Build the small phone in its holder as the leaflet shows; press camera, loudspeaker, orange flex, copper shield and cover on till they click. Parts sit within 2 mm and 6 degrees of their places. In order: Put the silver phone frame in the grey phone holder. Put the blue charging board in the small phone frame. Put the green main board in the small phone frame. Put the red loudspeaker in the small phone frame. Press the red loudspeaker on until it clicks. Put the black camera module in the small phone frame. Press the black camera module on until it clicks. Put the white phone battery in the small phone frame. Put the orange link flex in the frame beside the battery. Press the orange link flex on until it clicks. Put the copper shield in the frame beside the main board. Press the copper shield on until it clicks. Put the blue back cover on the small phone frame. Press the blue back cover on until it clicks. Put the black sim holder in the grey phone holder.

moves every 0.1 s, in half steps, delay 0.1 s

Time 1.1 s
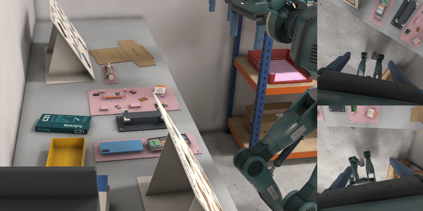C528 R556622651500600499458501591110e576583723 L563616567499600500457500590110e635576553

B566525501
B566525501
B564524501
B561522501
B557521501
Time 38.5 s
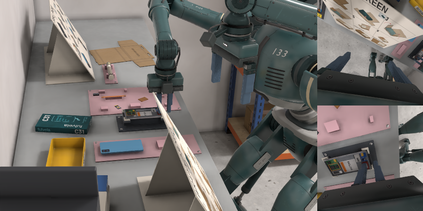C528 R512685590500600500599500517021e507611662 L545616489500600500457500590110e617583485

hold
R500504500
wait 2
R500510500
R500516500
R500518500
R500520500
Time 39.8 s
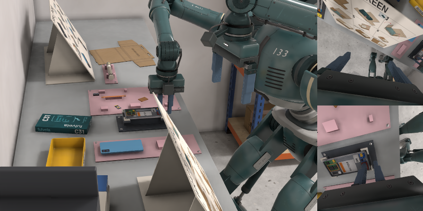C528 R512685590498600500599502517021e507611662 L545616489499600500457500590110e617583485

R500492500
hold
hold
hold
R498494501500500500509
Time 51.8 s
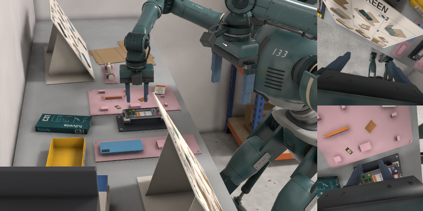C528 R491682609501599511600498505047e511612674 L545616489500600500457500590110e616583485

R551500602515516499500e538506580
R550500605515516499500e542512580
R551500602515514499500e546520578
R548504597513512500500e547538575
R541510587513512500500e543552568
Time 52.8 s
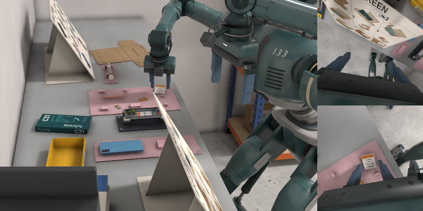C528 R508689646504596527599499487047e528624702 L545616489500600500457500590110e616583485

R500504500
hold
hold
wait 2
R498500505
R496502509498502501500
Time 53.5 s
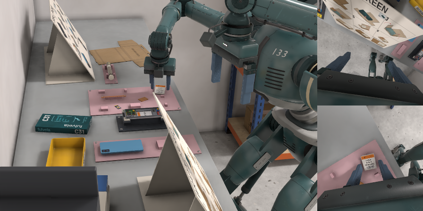C528 R508690646504596527599500487047e528624702 L545616489500600500457500590110e617583485

R497506508e508520512
R500510504e504518507
R502512504e502510504
R499510503e504500503
R499508503e501504502
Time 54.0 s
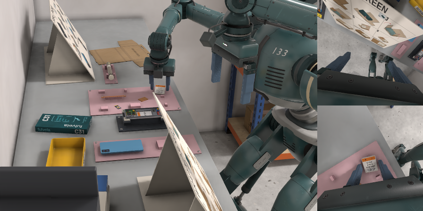C528 R508692647504596526599500486047e529627704 L545616489500600500457500590110e617583485

Re501502502
hold
hold
hold
hold
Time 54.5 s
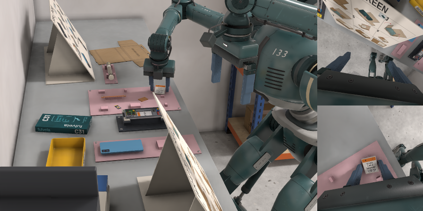C528 R508692648504596526599500486047e529628704 L545616489500600500457500590110e617583485

R500500500500500500488
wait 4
R500502500500500500496
hold
hold
R500484496499498498500
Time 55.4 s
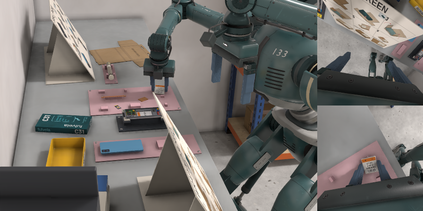C528 R508692648504596526599500486038e529628704 L545616489500600500457500590110e617583485

R499464489497494499500
R493448472496480496500
R489446452493462490500
R483460430491440487500
R480480416486424485500e456464444
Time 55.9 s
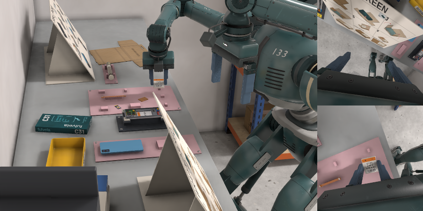C528 R506681638503597522599494513038e524622698 L545616489500600500457500590110e617583485

R479494410485416483500e455468437
R479500408484416486500e459474436
R478502406486414489500
R478502406486414489500
R478500406485414492500
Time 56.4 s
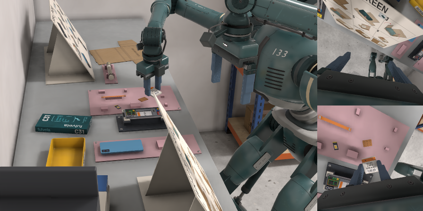C528 R500681614502599512560489579038e513616681 L545616489500600500457500590110e617583485

R478500406486414494500
R479500410487416496500
R480500416487420497500e479500439
R485500434490438498500
R491502455494458501500
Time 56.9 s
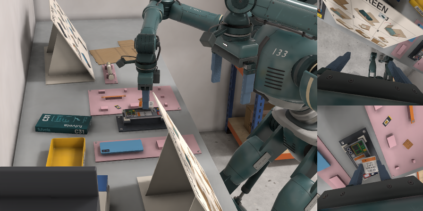C528 R495681591501600502493498600038e506616664 L545616489500600500457500590110e617583485

R496506478496478502500
R496506493498492501500
R498508501
R500508500
R500504500500500500500
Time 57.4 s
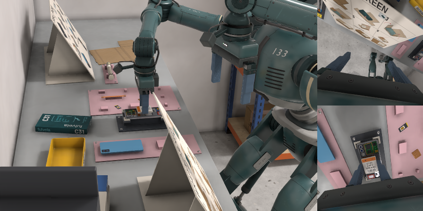C528 R495682588500600500483500599038e505618662 L545616489500600500457500590110e617583485

R500500500
hold
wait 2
R500506500
R500510500
R500512500
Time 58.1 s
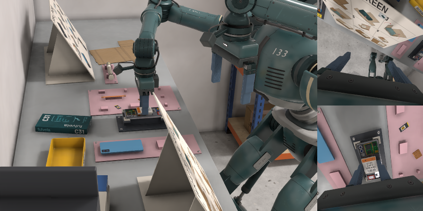C528 R495684588500600500483500599038e505618662 L545616489500600500457500590110e617583485

R500508500
hold
hold
hold
R500500500500500500510
R500500500500500500505
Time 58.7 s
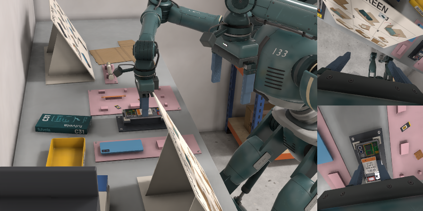C528 R495685588500600500483500599039e505619662 L545616489500600500457500590110e617583485

hold
hold
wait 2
R501496502500500500473
R496490506
R486490521
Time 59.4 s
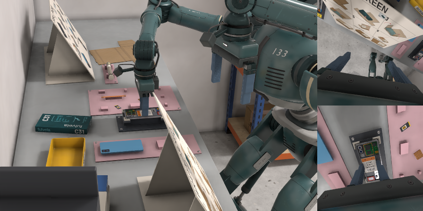C528 R495684589500600500483500599025e505618663 L545616489500600500457500590110e617583485

R473494540
R458498564
R448500580
R443500587e522506558
R442500589
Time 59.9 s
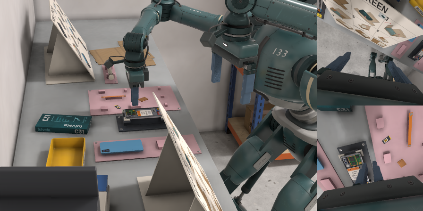C528 R483683605500600500483500599016e509620676 L545616489500600500457500590110e617583485

R440500590
R442502589
R447504582502500499500
R454506570
R467518550
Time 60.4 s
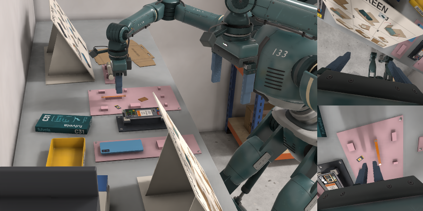C528 R468684627500600500483500599016e515624687 L545616489500600500457500590110e617583485

R481528530500500500500
R493528513
R497518504
R500508500
hold
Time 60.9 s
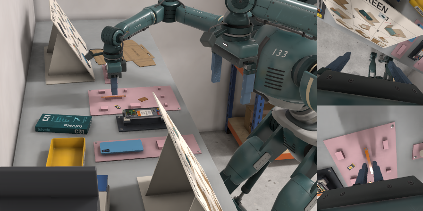C528 R466689631500600500483500599016e515626688 L545616489500600500457500590110e617583485

hold
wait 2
R496508497
R496514496
R496516497e497494495
R499512498e499498498
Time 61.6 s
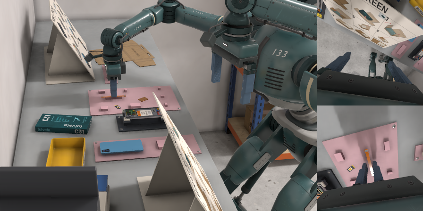C528 R465691631500600500483500599016e515626687 L545616489500600500457500590110e617583485

R500508500e500500500
R500506500
hold
hold
hold
R500500500500500500491
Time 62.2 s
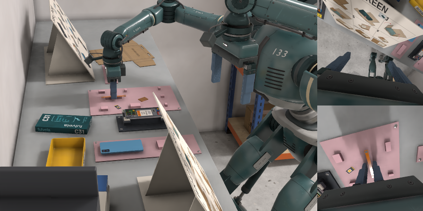C528 R465692631500600500483500599016e514626687 L545616489500600500457500590110e617583485

hold
hold
hold
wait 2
R502482499
R505464493
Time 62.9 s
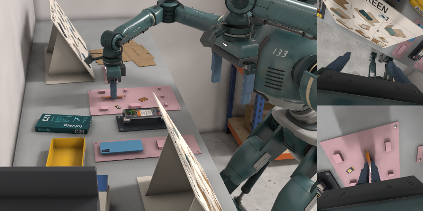C528 R465692631500600500483500599007e514626687 L545616489500600500457500590110e617583485

R518450478
R535450458
R552464438
R564482423
R571496418e483484466
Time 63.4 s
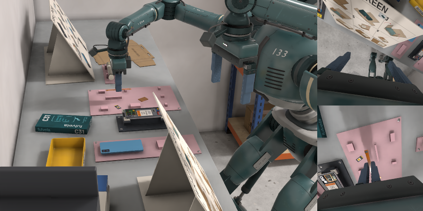C528 R474682621500600500483500599007e513622684 L545616489500600500457500590110e617583485

R572500415e481482458
R571500418e480482452
R566500422
R552500438
R535502458
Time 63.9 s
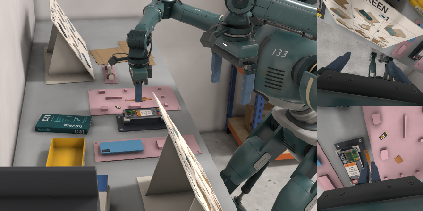C528 R492681599500600500483500599007e508618672 L545616489500600500457500590110e617583485

R518504478498500501500
R507506492
R500508500
R498508501
hold
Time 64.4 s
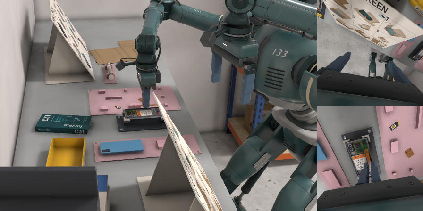C528 R496683595500600500483500599007e507618670 L545616489500600500457500590110e617583485

hold
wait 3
R500504500
R502508499
R502510499
R500508500
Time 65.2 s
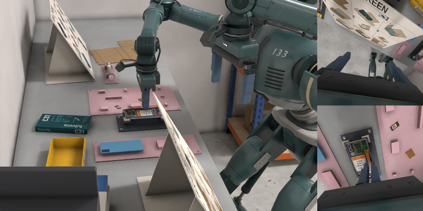C528 R496684595500600500483500599007e507619669 L545616489500600500457500590110e617583485

hold
hold
hold
R500500500500500500505
hold
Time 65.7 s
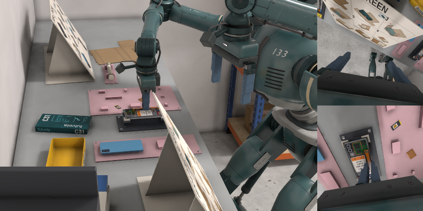C528 R496685595500600500483500599012e507619669 L545616489500600500457500590110e617583485

hold
hold
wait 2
R500496500
R499494503
R499496507
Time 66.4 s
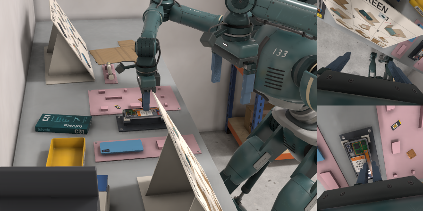C528 R496684595500600500483500599012e507619670 L545616489500600500457500590110e617583485

R499500512
R499502512
R497504508
R498508505
R499508503
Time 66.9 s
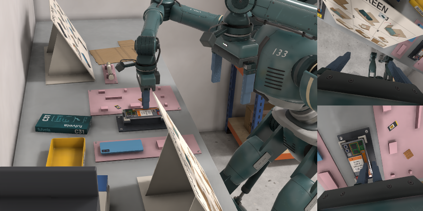C528 R495685598500600500483500599012e508620672 L545616489500600500457500590110e617583485

R500506500
hold
hold
R500500500
R500496500
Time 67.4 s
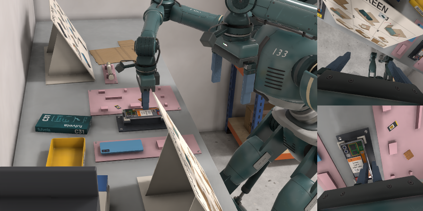C528 R495685598500600499483500599012e508620672 L545616489500600500457500590110e617583485

R501496497
hold
R499504498
R500508500
hold
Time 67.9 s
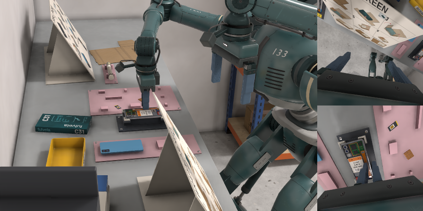C528 R495685597500600500483500599012e508620671 L545616489500600500457500590110e617583485

hold
R500510500
R500514500
R500518500502500499500
R501522502
hold
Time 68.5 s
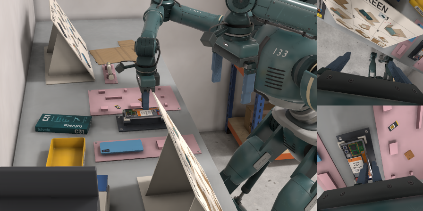C528 R495685597499600499483500599012e508620671 L545616489499600500457500590110e617583485

hold
hold
R500506500
R500494500
R502492499
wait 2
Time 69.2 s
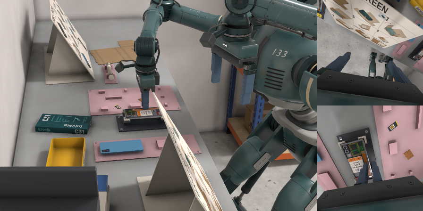C528 R496684597500600500483500599012e508620671 L545616489500600500457500590110e617583485

R498498501
R498498501500500500519
R499494503e503490501
R500490509500496500500
R500492531500486500500
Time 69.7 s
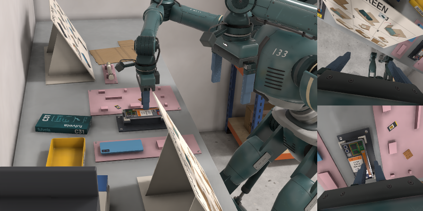C528 R495683598500600500483500599031e508618672 L545616489500600500457500590110e617583485

R497496557500474500500
R494498586499462498500
R492500605499456498500
R494504608499454498500
R496508598500456500500
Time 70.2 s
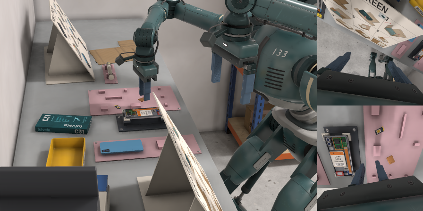C528 R494683617500600499455501589031e518624692 L545616489500600500457500590110e617583485

R496524572502468499500
R497538544502480499500
R498536519
R498524505
R500512500
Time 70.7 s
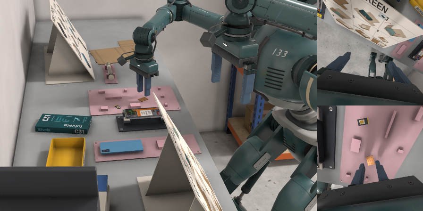C528 R493689631500600500437500578031e524629700 L545616489500600500457500590110e617583485

hold
hold
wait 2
R497508499
R497516499
R497518499e496498496
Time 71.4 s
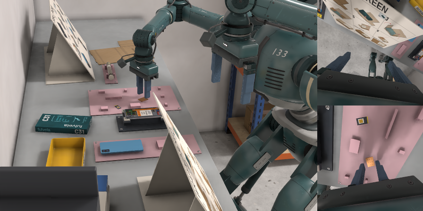C528 R493691631500600500437500578031e524629699 L545616489500600500457500590110e617583485

R498516501e499494498
R500512500e499498498
R500506500
hold
R500502500
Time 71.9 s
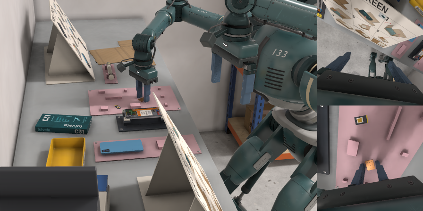C528 R492694631500600500437500578031e523629699 L545616489500600500457500590110e616583485

hold
hold
R500500500500500500489
hold
hold
hold
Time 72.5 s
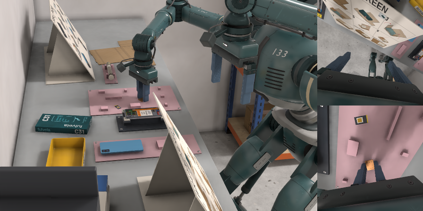C528 R492694631500600500437500578022e523629699 L545616489500600500457500590110e617583485

hold
R500500500500500500497
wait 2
R499484498
R498464492500502500500
R494446474500508500500
R489440452500516500500
R483454426501526502500
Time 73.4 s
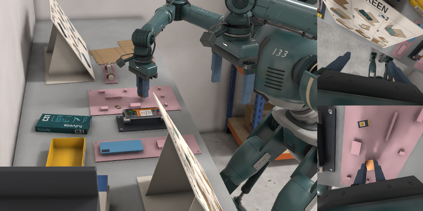C528 R492686627500600500441500580022e521625695 L545616489500600500457500590110e617583485

R480474407501532502500
R479490396500536500500e447472408
R478498394500536500500e453474403
R478500399500534500500e462478401
R479500405498532501500e470488410
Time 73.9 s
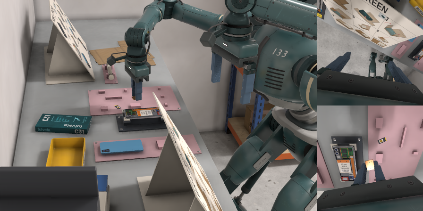C528 R487681602500600500467500594022e508618671 L545616489500600500457500590110e617583485

R485500429499526503500
R490502453499516503500
R494504479498508501500
R496508493
R500508500
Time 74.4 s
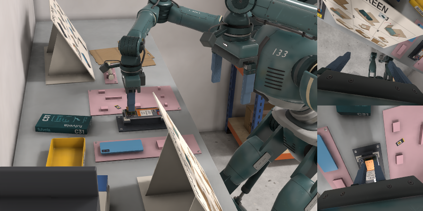C528 R484682588500600500484500599022e505618660 L545616489500600500457500590110e617583485

R501506502
R501504502
hold
hold
hold
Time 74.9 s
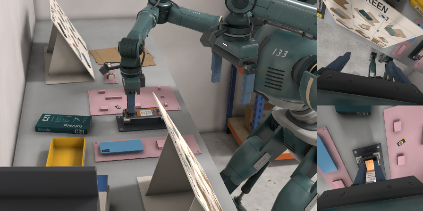C528 R484683588500600500483500599022e505619660 L545616489500600500457500590110e617583485

hold
R500504500
R501508497
R501510497
R500508500
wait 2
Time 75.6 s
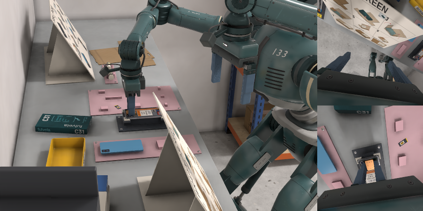C528 R484685588500600500483500599022e505619660 L545616489500600500457500590110e617583485

hold
hold
R499500498
hold
hold
hold
R502500499500500500505
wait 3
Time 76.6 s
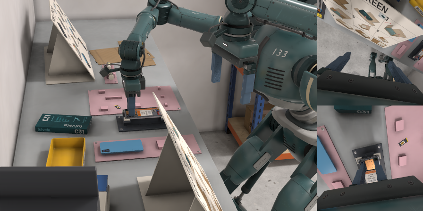C528 R484685588500600500483500599027e505619660 L545616489500600500457500590110e617583485

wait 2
R499496503
R498494505
R498496514
R497500521
R496502522
R497504517
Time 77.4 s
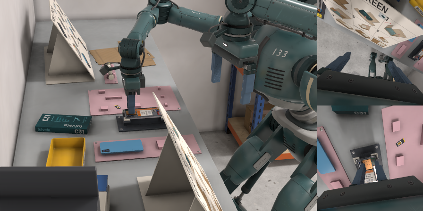C528 R483684591500600499483500599027e505619663 L545616489500600500457500590110e617583485

R498506510
R499508503
hold
hold
R500506500502500499500
hold
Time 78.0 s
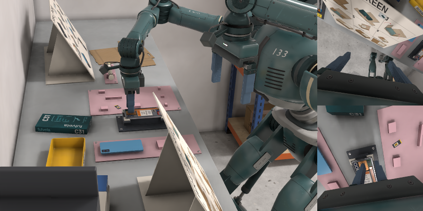C528 R483685593500600499483501599027e506620664 L545616489500600500457500590110e617583485

hold
R500510500
R500516500
R500520500
R500522500
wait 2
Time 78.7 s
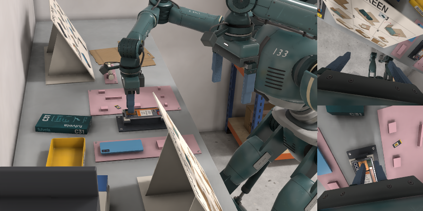C528 R483685593500600499483501599027e506620665 L545616489499600500457500590110e617583485

R500528500
R500532500
hold
hold
R500530500
hold
